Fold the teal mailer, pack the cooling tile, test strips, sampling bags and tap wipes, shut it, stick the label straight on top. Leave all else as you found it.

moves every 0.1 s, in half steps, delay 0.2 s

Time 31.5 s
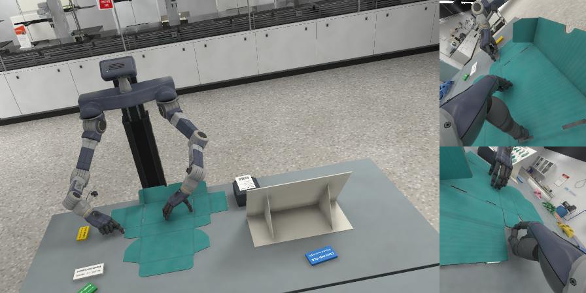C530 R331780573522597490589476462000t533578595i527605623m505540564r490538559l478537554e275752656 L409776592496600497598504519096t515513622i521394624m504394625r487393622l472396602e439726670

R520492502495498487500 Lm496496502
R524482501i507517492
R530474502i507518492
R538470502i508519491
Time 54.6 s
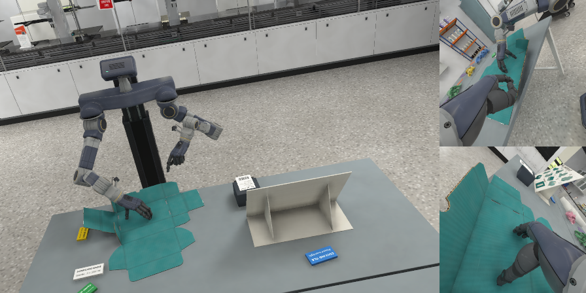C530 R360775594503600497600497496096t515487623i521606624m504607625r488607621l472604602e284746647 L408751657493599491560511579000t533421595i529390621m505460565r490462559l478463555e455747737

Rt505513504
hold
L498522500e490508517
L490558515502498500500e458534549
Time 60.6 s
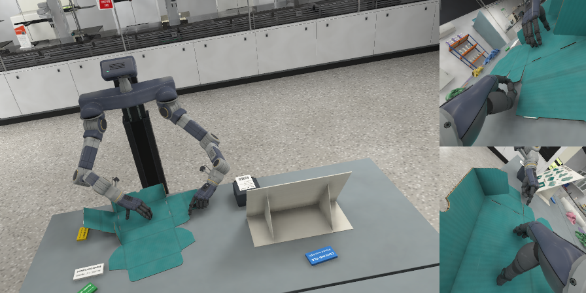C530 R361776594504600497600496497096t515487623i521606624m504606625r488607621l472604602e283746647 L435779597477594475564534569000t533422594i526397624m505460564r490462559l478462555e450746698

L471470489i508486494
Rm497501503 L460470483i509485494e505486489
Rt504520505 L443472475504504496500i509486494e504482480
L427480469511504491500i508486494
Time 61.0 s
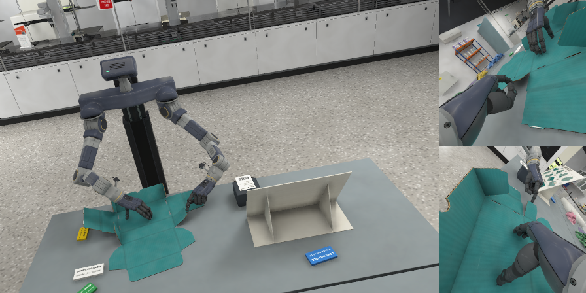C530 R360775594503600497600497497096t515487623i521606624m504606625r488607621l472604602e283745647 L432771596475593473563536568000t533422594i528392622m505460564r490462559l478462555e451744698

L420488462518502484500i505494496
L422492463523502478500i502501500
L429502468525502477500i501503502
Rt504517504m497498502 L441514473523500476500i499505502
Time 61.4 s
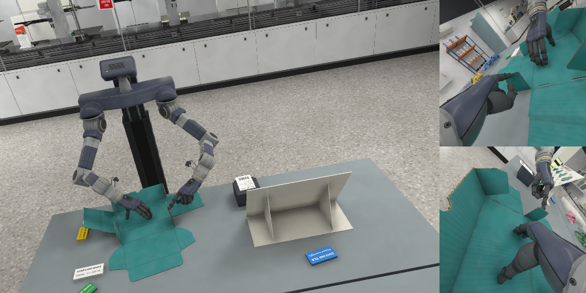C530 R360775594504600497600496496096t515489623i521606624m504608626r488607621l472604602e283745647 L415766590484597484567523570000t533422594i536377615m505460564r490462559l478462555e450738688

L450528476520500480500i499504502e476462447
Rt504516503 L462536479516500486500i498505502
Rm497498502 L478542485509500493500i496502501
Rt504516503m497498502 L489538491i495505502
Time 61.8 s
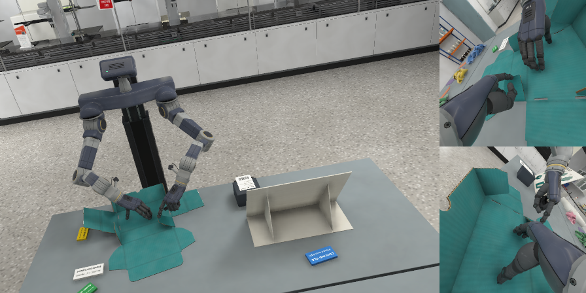C530 R360775594504600497600496496096t515489623i521606624m504607625r488607621l472604602e283745647 L404770586499600499569502572000t533422594i535382618m505460564r490462559l478462555e444730677

Rm497498502 L497524494i496507503
L506496497i496508503
Rm497498502 L524458503
Rt503517504 L539434509i498504501
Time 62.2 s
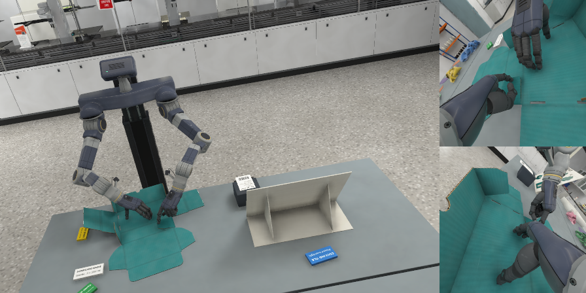C530 R360775594503600497600497497096t516487623i521606624m504607625r488607621l472604602e283745647 L403774586499600500569501572000t533422594i530389620m505460564r490462559l478462555e443731676

L550434518i500501501e538470519
L557444527i501499500
Rm497498502 L562456534
Rt503518504 L566476538500504502500
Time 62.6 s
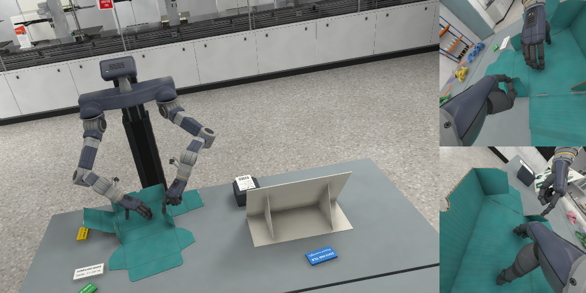C530 R360775594503600497600497497096t515487623i521606624m504607625r488607621l472604602e284745647 L413759591500600499569501572000t533422594i528391621m505460564r490462559l478462555e451725680

L569502544495510505500i500499500
Rm497498503 L571520551495512509500
L570528553495514509500e521530561
L568532552493514509500e517526558
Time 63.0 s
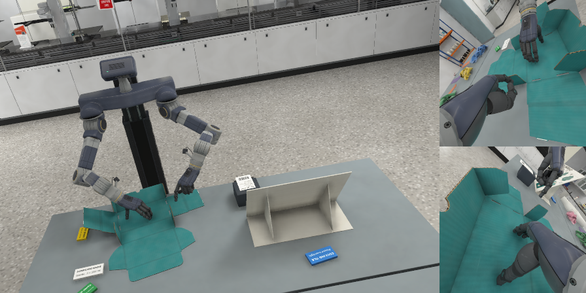C530 R360776594503600497600497496096t515487623i521606624m504607624r488607621l472604602e284745647 L428757602496600496573506568000t533422594i529390621m505460564r490462559l478462555e457729692

L569534550493514509500e510526554
L566536552495512509500e506524549
Rt503517504 L558542555
Rt503516504 L550548558500502502500
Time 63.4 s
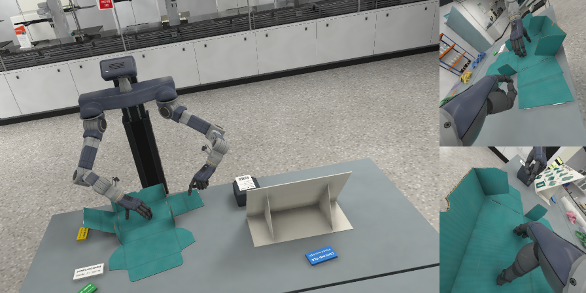C530 R360776594503600497600497496096t515487623i521606624m504607625r488607621l472604602e283745647 L443763615488599490579516559000t533422594i529390621m505460564r490462559l478462555e460735704

Rm497497504 L548552558
Rt503515504 L537550547
L516548522
L498542498
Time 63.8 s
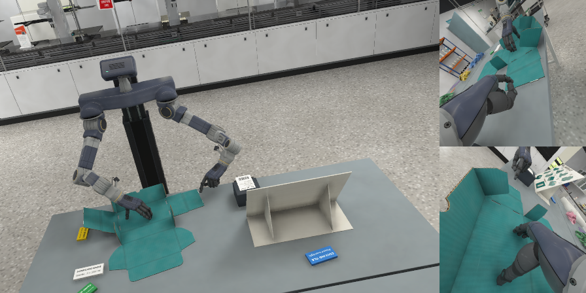C530 R360775594504600497600496496096t515487623i521606624m504606625r488607621l472604602e283745647 L453773628487599489579517558000t533422594i529390621m505460564r490462559l478462555e459742715

L493534491
L493524491
L489514489e502500500
Rm497498502 L483506488
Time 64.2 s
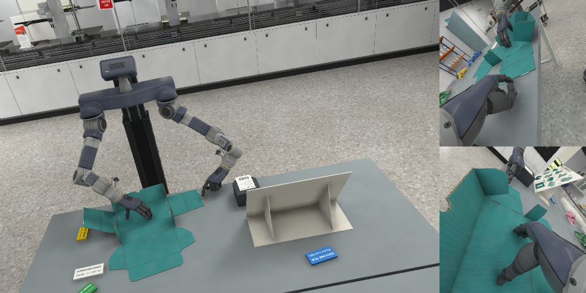C530 R360775594504600497600496496096t515487623i521606624m504606626r488607621l472604602e283745647 L452780629487599490579517558000t533422594i529390621m505460564r490462559l478462555e457745716

L481506488
L483506488
L487508490
L491510491i502495498
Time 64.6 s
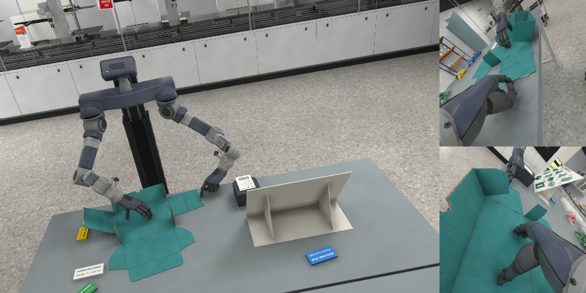C530 R361775594504600497600496496096t515487623i521606624m504606625r488607621l472604602e283746647 L449779628486599489579517559000t533422594i527395623m505460564r490462559l478462555e457745716

Rt504516504
Rm498499502
L493510493502502500500i503491497
L493508495497502506500i504490497
L493506495490502513500i504489496
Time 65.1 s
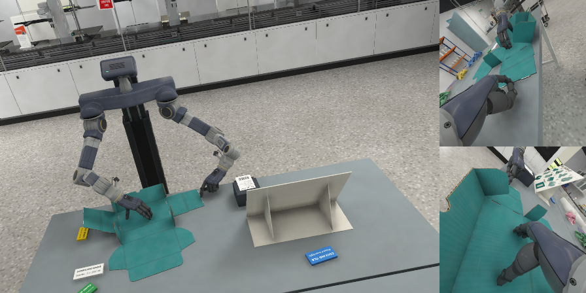C530 R361775594504600497600496496096t515487623i521606624m504606625r488607621l472604602e283746647 L449779628485598489579518559000t533422594i527396623m505460564r490462559l478462555e457745716

Rt504517504 L491508495485502520500i505488496
L489508495485502520500i505489496
L487500492490502515500
Rm498500503 L485492492i506484494
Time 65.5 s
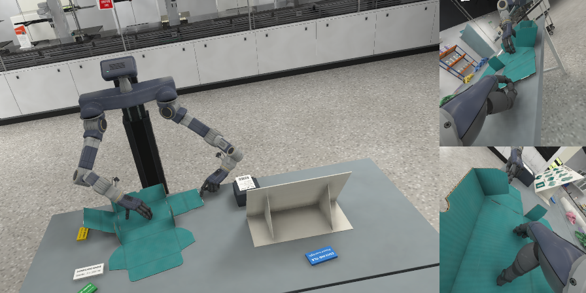C530 R361776594504600497600496496096t515486623i521606624m504606625r488607621l472604602e283746647 L449780628473594479575534556000t533422594i527397624m505460564r490462559l478462555e454749718

Rt504518504 L483486492500504504500i507483493
L481480490i507481492
L475476489i508481491
Rt504517504 L465474486i507483493
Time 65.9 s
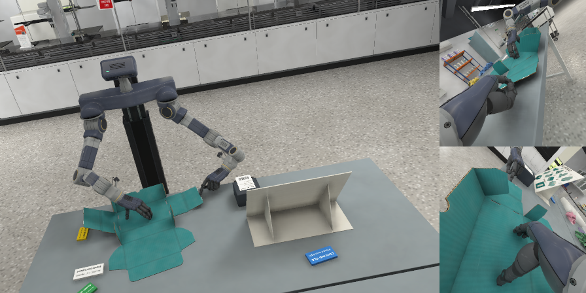C530 R361775594504600497600496496096t515487623i521606624m504606625r488607621l472604602e283746647 L448776627469592477574539555000t533422594i527397624m505460564r490462559l478462555e454749718

Rt504516504 L454476480i508483492
Rt504515504 L439470473507504493500i508486493e505490491
L426452465512502483500i506494496e519472478
Rt504514503m498500502 L418432462515502478500i503499500
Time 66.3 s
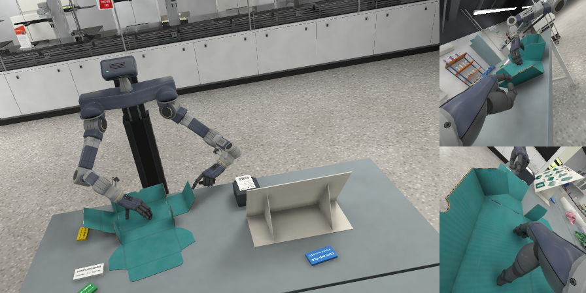C530 R360775594504600497600496496096t515487623i521606624m504606625r488607621l472604602e283745647 L439768625469592478574538555000t533422594i532378615m505460564r490462559l478462555e454748717

Rt503513503 L417436466514500480500i501501501
Rt503512503 L421450469512500485500i500505503
Rt503512503 L431466470i496510505
Rt503511503 L446482476i495510505
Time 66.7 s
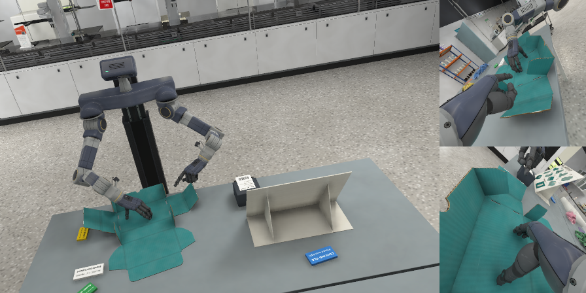C530 R360775594503600497600497496096t515487623i521606624m504607625r488607621l472604602e283745647 L422754619482598487579522558000t533422594i535379616m505460564r490462559l478462555e458740707

Rm497500502 L474494485i495508503e501494488
L501492494e508490499
L526472501i499502501
Rt503511503 L534450504
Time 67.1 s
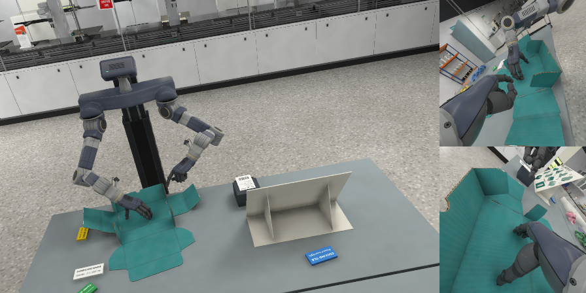C530 R360775594503600497600496496096t515487623i521606624m504606625r488607621l472604602e283745647 L415750617483598488579521558000t533422594i529390621m505460564r490462559l478462555e458737703

L528440503
L518446500
L509474495
Rt503511503
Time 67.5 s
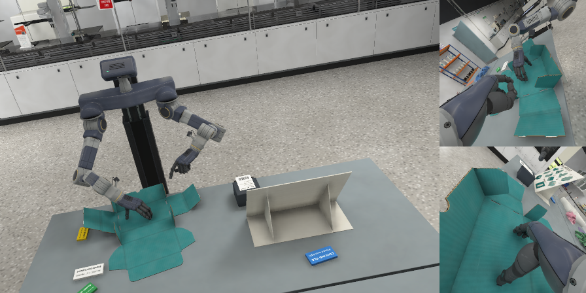C530 R361775594504600497600496496096t515486622i521606624m504606625r488607621l472604602e283745647 L421737619483598487579521558000t533422594i529390622m505460564r490462559l478462555e462731702

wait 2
Rt503510502
hold
L503506492
L503508492
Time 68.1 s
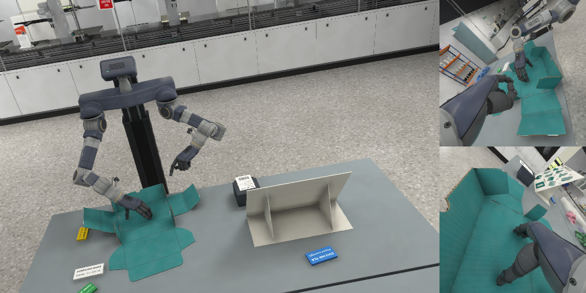C530 R361775594504600497600496496096t515486622i521606624m504606625r488607621l472604602e283745647 L421736619483598487579521558000t533422594i529390622m505460564r490462559l478462555e462731702

Rt502509502
Rt502508502
hold
Rm497500503
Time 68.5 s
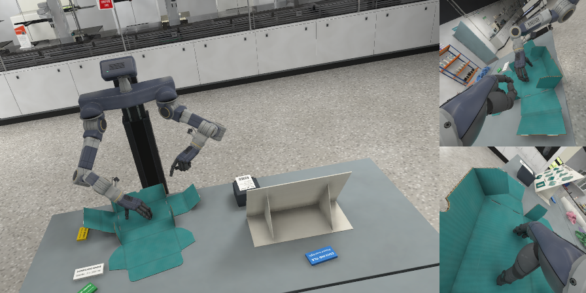C530 R360775594504600497600496496096t515487622i521606624m504606625r488607621l472604602e283745647 L421737619483598487579521558000t533422594i529390622m505460564r490462559l478462555e462731702

hold
Rt502507502
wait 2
L522522501502500498500
Rt502507502m497502502 L549546510e504512531
L567558514502500498500
Rt502507501 L571560514504500496500
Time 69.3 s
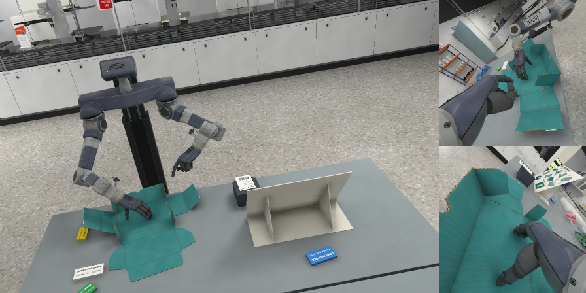C530 R361775594504600497600496496096t515486622i521606624m504606626r488607621l472604602e283745647 L427741620484598488579520558000t533422594i529390622m505460564r490462559l478462555e462732705

L569562516505500495500
Rt502506501 L567560516
Rm497502502 L545542507502500498500
L518520498
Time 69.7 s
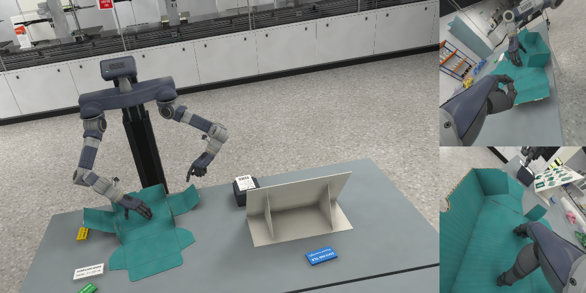C530 R360775594504600497600496496096t515486622i521606624m504607625r488607621l472604602e283745647 L442754625486598490579517558000t533422594i529390622m505460564r490462559l478462555e462737712

L505508495502500498500
L501504494
Rt503506501
hold
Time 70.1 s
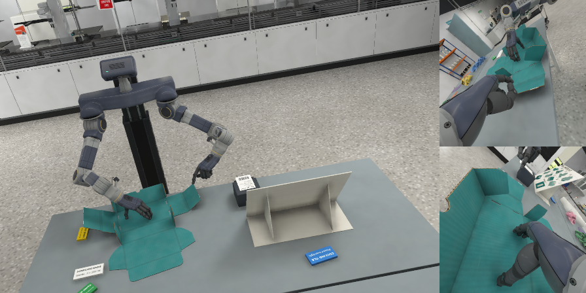C530 R360775594504600497600496496096t515486622i521606624m504606625r488607621l472604602e283745647 L444756626487599490580516558000t533422594i529390622m505460564r490462559l478462555e462737712

L503506492
Rt503507502m497502501 L520528498
L541558507e498512518
L547578510e494516519
Rm497502502 L539586507e488520513
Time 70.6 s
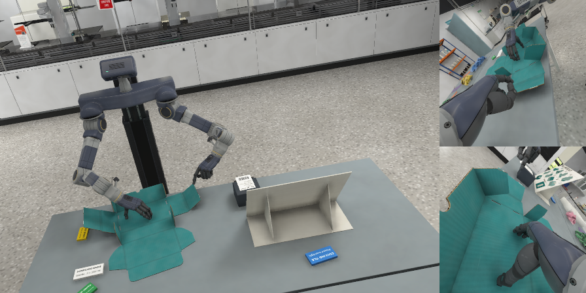C530 R360775594503600497600497496096t515486621i521606624m504607625r488607621l472604602e284745647 L447760627487599490580516558000t533422594i529390622m505460564r490462559l478462555e461738714

Rt502507502 L520574500
L501554494
L493538491
Rt502506501 L495528493
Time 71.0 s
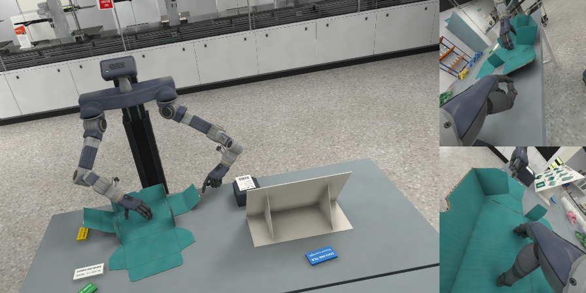C530 R361775594503600497600497496096t515486622i521606624m504606625r488607621l472604602e283745647 L454776629487599490580517558000t533422594i529390622m505460564r490462559l478462555e459742716

L491516491
L485510488
Rt503506501 L479510487
L479510487
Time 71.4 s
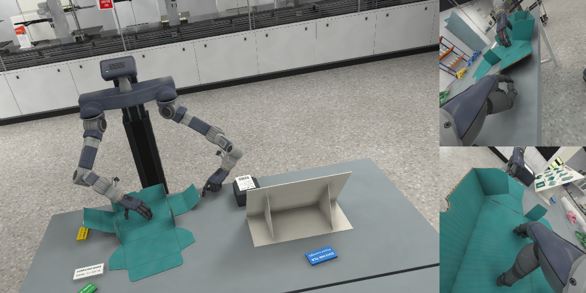C530 R360775594503600497600497496096t515486621i521606624m504607625r488607621l472604602e283745647 L452780628486599490580517558000t533422594i529391622m505460564r490462559l478462555e457744716

L485508490
hold
Li501499499
hold
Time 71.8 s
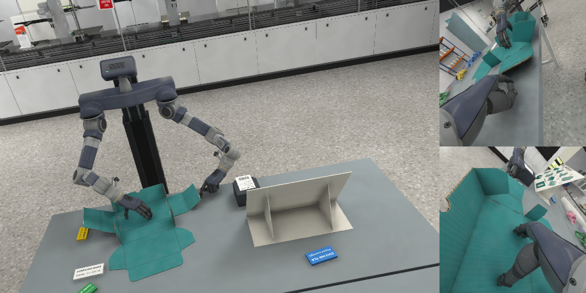C530 R360775594503600497600497496096t515486621i521606624m504607625r488607621l472604602e283745647 L449780627486598490579517558000t533422594i528391622m505460564r490462559l478462555e457745715

hold
L496506496498500504500
L496504498493500511500i501500500
L498506496488500519500
Rm498501503 L498510496485500522500
